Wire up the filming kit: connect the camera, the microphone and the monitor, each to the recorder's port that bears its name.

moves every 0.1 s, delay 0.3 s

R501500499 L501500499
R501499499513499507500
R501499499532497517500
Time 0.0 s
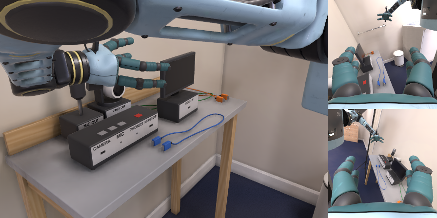C523 R610516471413507452452469582112t519434631i519566631m481566631r481434631e694480439 L493534391577507564560525424112t519566631i519434631m481434631r481566631e488495299

R501499499548496526500
R501500499556496530500
R500500499558496531500
R500500499558495531500 L500499499
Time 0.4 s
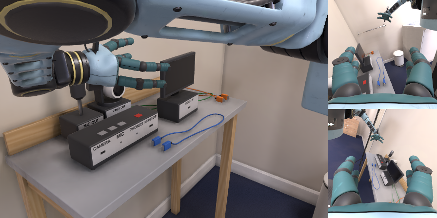C523 R610516471413507452456446572112t519434631i519566631m481566631r481434631e695482438 L493534391577507564560525424112t519566631i519434631m481434631r481566631e488495299

R500500499558495531500
R500499499558495532500
R501499499559495532500
R501499499559495531500
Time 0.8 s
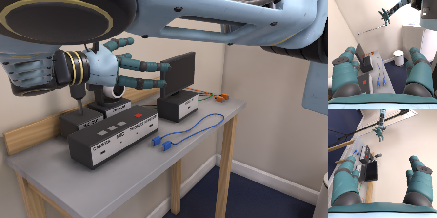C523 R610516471413507452485402513112t519434631i519566631m481566631r481434631e698487437 L493534391577507564560525424112t519566631i519434631m481434631r481566631e488495299

R501500499559496531500
R501500499558496531500
R500500499546496525500
R500499499526498514500
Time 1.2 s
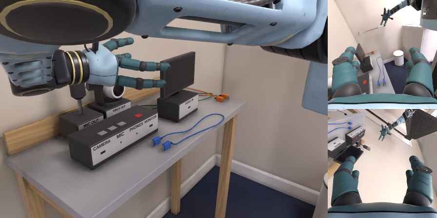C523 R610516471413507451524420446112t519434631i519566631m481566631r481434631e700492437 L493534391577507564560525424112t519566631i519434631m481434631r481566631e488495299

R500499499510499505500
R501500499
hold
hold
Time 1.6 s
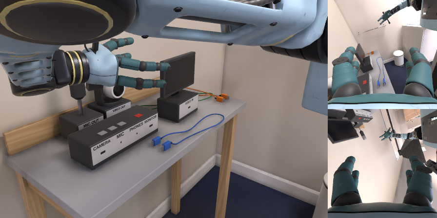C523 R610516471413507452543463417112t519434631i519566631m481566631r481434631e700495437 L493534391577507564560525424112t519566631i519434631m481434631r481566631e488495299

L501499500501499501500
L499498505504497502500
L495495513509494505500
L489491522516489509500
L483486531522483514500
L478482539526477519500
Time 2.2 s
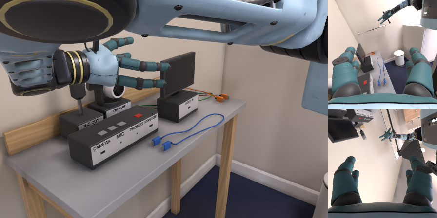C523 R610516471413507451543464417112t519434631i519566631m481566631r481434631e700495437 L493533392576507565561527425112t519566631i519434631m481434631r481566631e488495299

L472477545528472523500
L467473549528467527500
L462470549525464530500
L461470548520461533500
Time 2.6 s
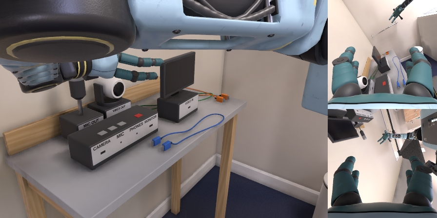C523 R610516471413507452543464417112t519434631i519566631m481566631r481434631e700495437 L487529402563501578566552446112t519566631i519434631m481434631r481566631e488500298

L462472546513461535500e494524510
L469477543505463537500e493523515
L479483540495467538500e491520521
L492491537486473538500e491520524
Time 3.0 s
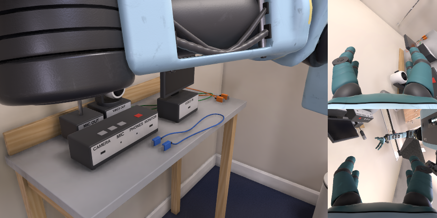C523 R610516471413507452543464417112t519434631i519566631m481566631r481434631e700495437 L474519420529490595553584493112t519566631i519434631m481434631r481566631e487508299

L507498533477482539500e490516529
L521502527471491540500e490514532
L536506520466501542500e490508535
L547508512463510543500e490502536
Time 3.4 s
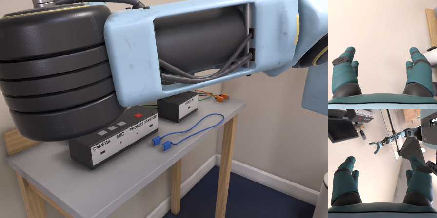C523 R610516471413507452543464417112t519434631i519566631m481566631r481434631e700495437 L464513435492495600510599505112t519566631i519434631m481434631r481566631e484515305

L554509503462519543500e491497537
L556509494463525542500
L554509487465528540500
L548507481468529536500
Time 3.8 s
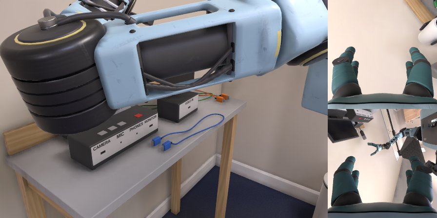C523 R610516472413507452543464417112t519434631i519566631m481566631r481434631e700494437 L473515444483526595461587469112t519566631i519434631m481434631r481566631e481519317

L541505478472529532500
L532504478476527527500
L524503480481522522500
L516502484486516516500
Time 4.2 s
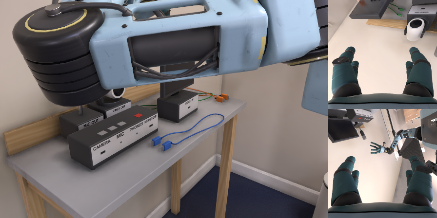C523 R610516472413507452543464417112t519434631i519566631m481566631r481434631e700495437 L493519440489558580417539460112t519566631i519434631m481434631r481566631e478516328

L510500489491510509500
L504500494495505504500
hold
hold
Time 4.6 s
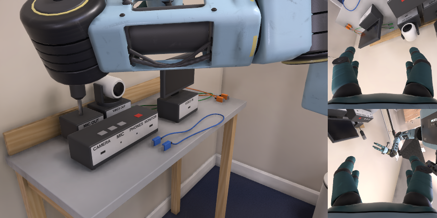C523 R610516472413507451543464417112t519434631i519566631m481566631r481434631e700495437 L502521433490574566402504481112t519566631i519434631m481434631r481566631e478512334

hold
hold
hold
L500499498
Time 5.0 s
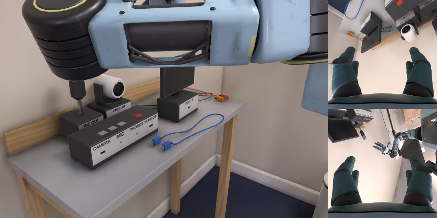C523 R610516472413507451543464417112t519434631i519566631m481566631r481434631e700495437 L503521432491577563401500485112t519566631i519434631m481434631r481566631e478511335

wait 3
R500496498e500498500 L500497498e500499501
R500489498e500491500 L500490498e500493501
R500481498e500485500 L500481498e500485502
R500475499e500481500 L500475498e500480503
R500476499e500481500 L500475498e500480502
R500478499e500482501 L500478499e500481501
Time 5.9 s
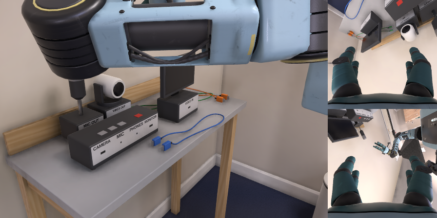C523 R610515472413507452543464417112t519434631i519566631m481566631r481434631e701494436 L503520432491577563401500485112t519566631i519434631m481434631r481566631e478511335

R500483498e500480502 L500483499e500480499
R500489498e500484502 L500490499e499485497
hold
hold
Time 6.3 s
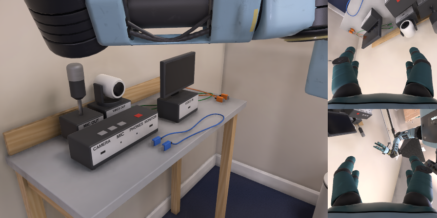C523 R610507472413507452543464417112t519434631i519566631m481566631r481434631e701487436 L503511432491577563401500485112t519566631i519434631m481434631r481566631e478504336

R500499499
hold
hold
hold
R497498500501501501500
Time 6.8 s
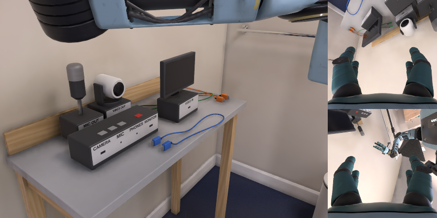C523 R610504472413507451543464417112t519434631i519566631m481566631r481434631e701483437 L503509432491577563401500485112t519566631i519434631m481434631r481566631e478500335

R491495504502504504500
R482490511504508507500
R472485518505513511500
R464480526506518514500
R458476533506523515500
R455473539506528515500
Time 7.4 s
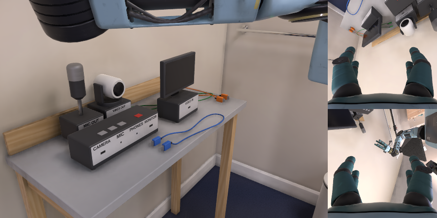C523 R607503474411505455541467415112t519434631i519566631m481566631r481434631e700484437 L503509432491577563401500485112t519566631i519434631m481434631r481566631e478500335

R454472543504531513500
R455476545502534509500
R458484544498535503500
R461495538495534497500
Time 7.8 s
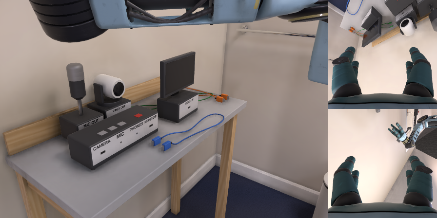C523 R593495485403491478524480405112t519434631i519566631m481566631r481434631e698488442 L503509432491577563401500485112t519566631i519434631m481434631r481566631e478500335

R464507530493531489500
R466520517491526481500
R470530503489520474500
R474538487489512469500e477512520
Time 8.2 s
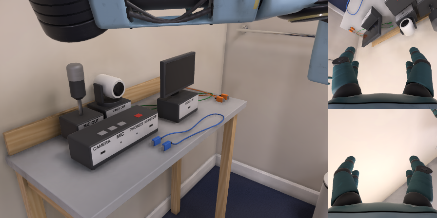C523 R577488502403484517486480403112t519434631i519566631m481566631r481434631e694493449 L503509432491577563401500485112t519566631i519434631m481434631r481566631e478500335

R479544471489505465500e478513519
R486545459491498463500e477512518
R494542452492493463500e478510516
R501536450494488465500
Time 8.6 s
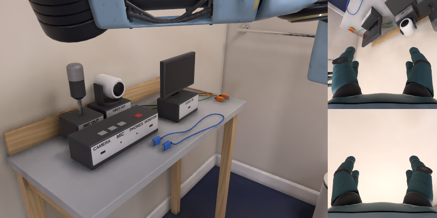C523 R566498506410513542456478413112t519434631i519566631m481566631r481434631e687497455 L503509432491577563401500485112t519566631i519434631m481434631r481566631e478500335

R506530452495486468500
R509523457496486473500
R509516466497488479500
R508511475498491485500
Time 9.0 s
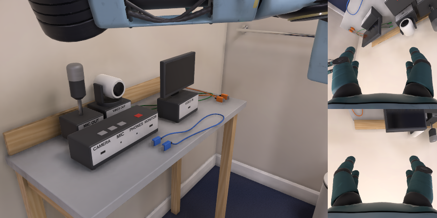C523 R563514491423553535454491412112t519434631i519566631m481566631r481434631e680501461 L503509432491577563401500485112t519566631i519434631m481434631r481566631e478499335

R505506485499494491500
hold
hold
hold
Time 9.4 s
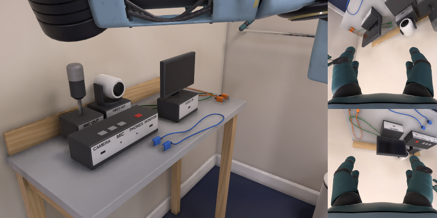C523 R566522478436574522466499406112t519434631i519566631m481566631r481434631e675501463 L503509432491577563401500485112t519566631i519434631m481434631r481566631e478499335

hold
hold
R501499499
R501499498
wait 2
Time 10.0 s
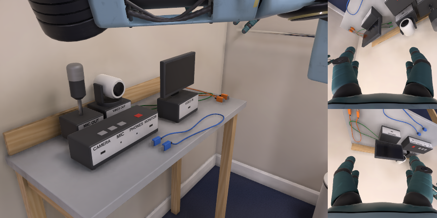C523 R567522476439576520468500405112t519434631i519566631m481566631r481434631e674501464 L503509432491577563401500485112t519566631i519434631m481434631r481566631e478499335

R501499499
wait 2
B501501503
B507503514
B516506531
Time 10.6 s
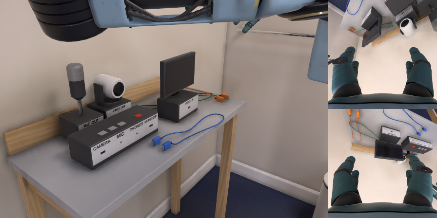C523 R567522476439576520468500405112t519434631i519566631m481566631r481434631e675501464 L503509432491577563401500485112t519566631i519434631m481434631r481566631e478499335

R497500500500500499500 B524510547
B529512557
B531513561
B529513558
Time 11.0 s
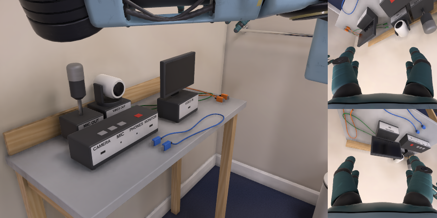C523 R557522476437576516475500403112t519434631i519566631m481566631r481434631e666501469 L496508427486577563402500479112t519566631i519434631m481434631r481566631e476499331

R503498497 B523511548
B516507532
B507503515
hold
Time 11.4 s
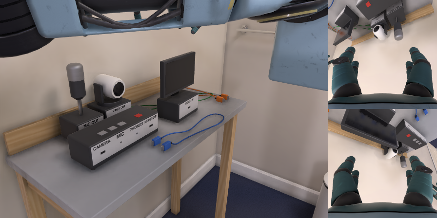C523 R521523473436577505492500400112t519434631i519566631m481566631r481434631e633501485 L470510414476577559408500462112t519566631i519434631m481434631r481566631e470499315

hold
hold
hold
hold
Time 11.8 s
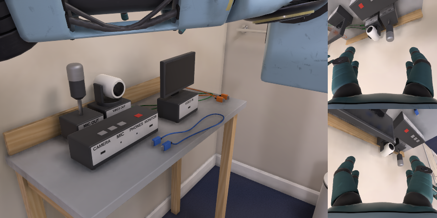C523 R515522470436577502496500400112t519434631i519566631m481566631r481434631e621501488 L466509409473577558409500458112t519566631i519434631m481434631r481566631e468499309

hold
hold
hold
hold
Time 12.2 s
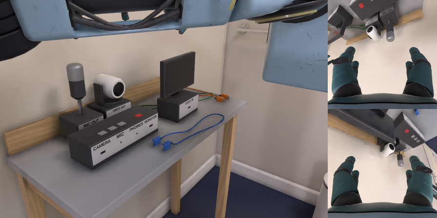C523 R514522470436577502496500400112t519434631i519566631m481566631r481434631e621501488 L465509410473577558409500458112t519566631i519434631m481434631r481566631e468499309

hold
hold
R497499487504496495500t500511500i500489500m500489500r500511500 L498513501503497494500t500489500i500511500m500511500r500489500
R494499474508491490500t500512500i500488500m500488500r500512500 L496527503506494488500t500488500i500512500m500512500r500488500
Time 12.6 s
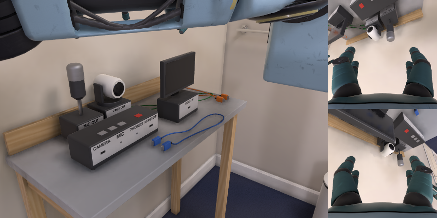C523 R515522470436577502496500400112t519434631i519566631m481566631r481434631e621501488 L466509410473577558409500458112t519566631i519434631m481434631r481566631e468499309

R491499464510488486500t500511500i500489500m500489500r500511500 L493537505508492484500t500489500i500511500m500511500r500489500
R489498462511487484500t500511499i500490499m500490499r500510499 L491539505509492482500t500489499i500511499m500510499r500490499
R490498462510486484500t500511500i500489500m500489500r500511500 L492539505509492482500t500489500i500511500m500511500r500489500
R491498462510486484500t500511500i500489500m500489500r500511500 L492539505508491481500t500489500i500511500m500511500r500489500
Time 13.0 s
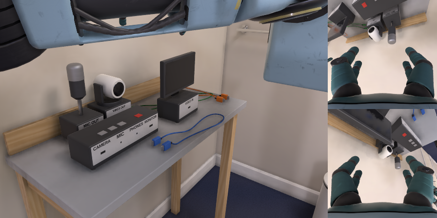C523 R514522465441581503503506400096t519444631i519557632m481557632r481444632e615502489 L465515411477576560412510454096t519556631i519443632m481443632r481557632e469501308

R492499462509485484500t500512500i500488500m500488500r500512500 L494539505508491481500t500488500i500512500m500512500r500488500
R491500463508485484500t500512500i500489500m500489500r500511500 L493540505507492481500t500488500i500511500m500511500r500489500
R491500463507485485500t500512500i500489500m500489500r500511500 L493540505507492481500t500488500i500511500m500511500r500489500
R491501463506485485500t500512500i500488500m500488500r500512500e454481483 L493540506506492481500t500488500i500512500m500512500r500488500
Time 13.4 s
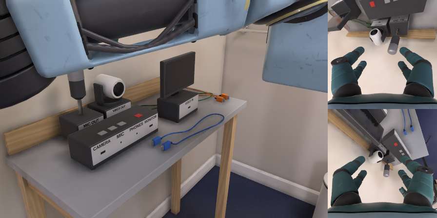C523 R510522452458590505522516404072t519457631i519545631m481545631r481455631e595501489 L462529413488574566422534448072t519543631i519455631m481455631r481545631e471507303

R492506467505486486500t500512500i500488500m500488500r500512500e463479483 L493540506506492481500t500493500i500512500m500512500r500488500
R494512471504488488500t500512500i500488500m500488500r500512500e471478484 L493539506506492481500t500495500i500507500m500507500r500493500
R495518475503489489500t500506500i500488500m500488500r500512500e476485485 L494535505505493483500t500496500i500506500m500506500r500494500e504514503
R496522478502490491500t500504500i500494500m500494500r500506500e479493486 L496528505504494486500t500497499i500504499m500504499r500496499
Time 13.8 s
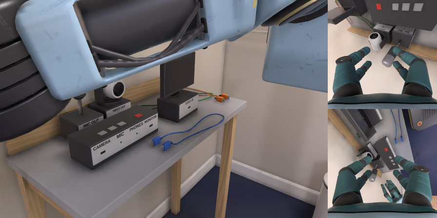C523 R507523439475596507542518411044t519472631i519532631m481532631r481468631e576496484 L459543416498570572437555445044t519528631i519468631m481468631r481532631e474513301

R496528482501492492500 L498518503502496491500t500491498i500513497m500513497r500487497
R498535486501494494500t500506499i500494498m500494498r500506498 L500509501501498496500t500499500i500502500m500502500r500498500
R498539488501495495500t500501500i500498500m500498500r500502500
R499541488501495496500i500498500m500498500r500502500 Lt500504501
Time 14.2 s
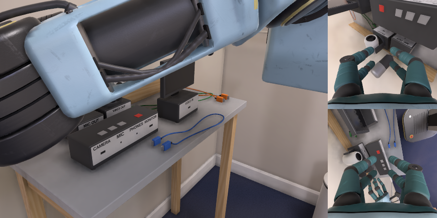C523 R505530430487599509556515419024t519481631i519521631m481521631r481479631e567490478 L457555418506565576455569444032t519523631i519476631m481475631r481525631e475518302

R499541489501495496500
R499542489500495496500
R499542489500495496500 Li500499500
R499542490500495496500
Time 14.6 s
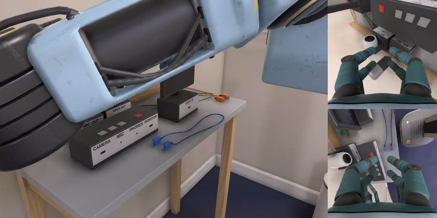C523 R504544425493599510562512423019t519483631i519518631m481518631r481482631e562495474 L457556418506564576456571444029t519523631i519478631m481477631r481523631e475519302

R499542490500495496500
R499542490500495496500
R499542490500496496500
R499542489500496496500
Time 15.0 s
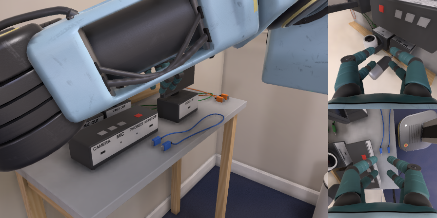C523 R503559422499600510568508427019t519482631i519518631m481518631r481482631e558502471 L457556418506564576456570444031t519523631i519477631m481477631r481523631e475519302

R498542490501495496500
R499542490501495496500
R499542490500495496500
R499540490500496497500
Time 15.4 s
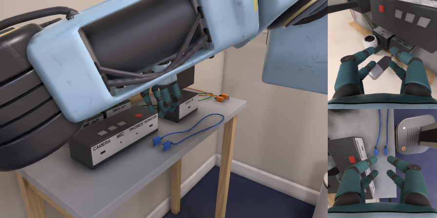C523 R502574418504599510572504430019t519482631i519518631m481518631r481482631e555509466 L457556418506564576456570444031t519523631i519477631m481477631r481523631e475519302

R499527493500497498500
hold
R501503499
hold
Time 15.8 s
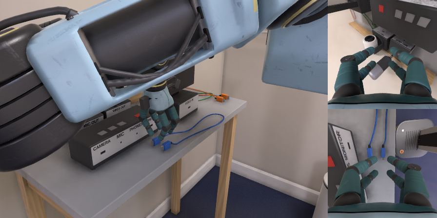C523 R501589414509599511576500435019t519482631i519518631m481518631r481482631e552516459 L457556418506564576456570444031t519523631i519477631m481477631r481523631e475519302

hold
hold
hold
R502499501 L502499501
hold
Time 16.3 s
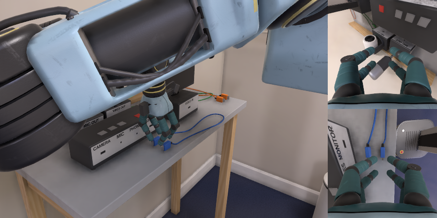C523 R501591414509599511576500435019t519482631i519518631m481518631r481482631e552518457 L457556418506564576456571444031t519523631i519477631m481477631r481523631e475519302

hold
L502499501
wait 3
R501508500
R501517500499501500500
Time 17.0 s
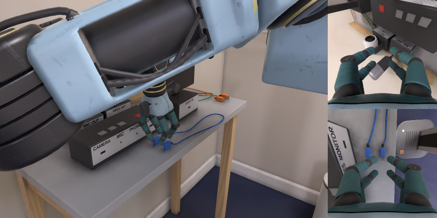C523 R501591414509599511576500435019t519482631i519518631m481518631r481482631e552518457 L457556418506564576456570444031t519523631i519477631m481477631r481523631e475519303

R502521499
R502519499499501501500
R502516500
R502513500
R501508500
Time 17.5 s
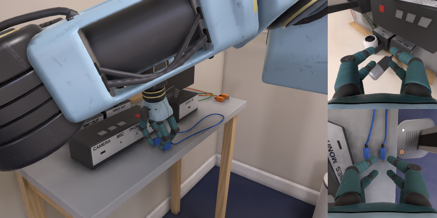C523 R501595414510599510576499435019t519482631i519518631m481518631r481482631e552520456 L457556418506564576456570444031t519523631i519477631m481477631r481523631e475519303

hold
R501501500
Rt500505500i500495500m500495500r500505500
hold
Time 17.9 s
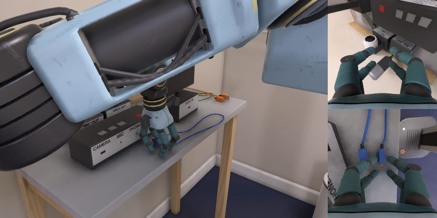C523 R501600414509599510575500434019t519482631i519518631m481518631r481482631e552523455 L457556418506564576456570444031t519523631i519477631m481477631r481523631e475519303

Rt500506500i500495500m500495500r500505500
Rt500506500i500495500m500495500r500505500
Rt500503500i500495500m500495500r500505500
Rt500500499i500499500m500495500r500505500
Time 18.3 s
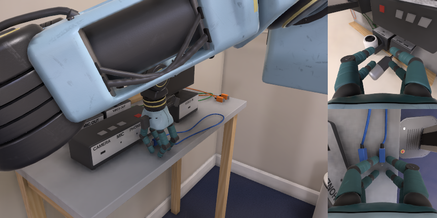C523 R501601414509599510575500434012t519486631i519514631m481515631r481485631e552523455 L457556418506564576456570444031t519523631i519477631m481477631r481523631e475519303

Ri500500499m500495500r500505500
Rm500495500r500505500
Rm500495500r500505500
Rt500506498i500489496m500492496r500508496
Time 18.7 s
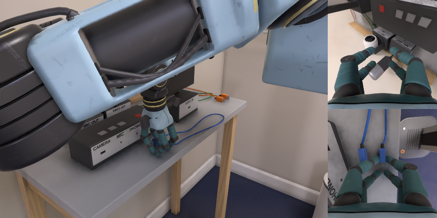C523 R501601413509599510575500434010t519488631i519513632m481510631r481490631e552523455 L457556418506564576456570444031t519523631i519477631m481477631r481523631e475519303

Rt500517492i500473486m500478486r500522486
Rt500525485i500462474m500466474r500534473
Rt500526484i500461472m500464471r500535471
hold
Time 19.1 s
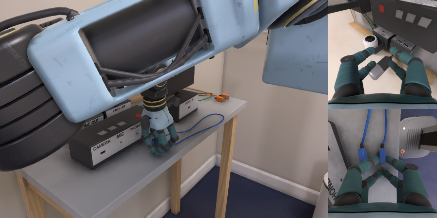C523 R501601414509599510575500434008t519488631i519512631m481506631r481494631e552523455 L457556418506564576456570444031t519523631i519477631m481477631r481523631e475519303

Rm500465472
R501494501t500520490i500468480m500472480r500528480
R501484501500501500500t500517491i500471483m500475483r500525483
R498475504498505502500t500515493i500474486m500477486r500522486
R495471508495511504500t500511496i500480491m500484491r500516491
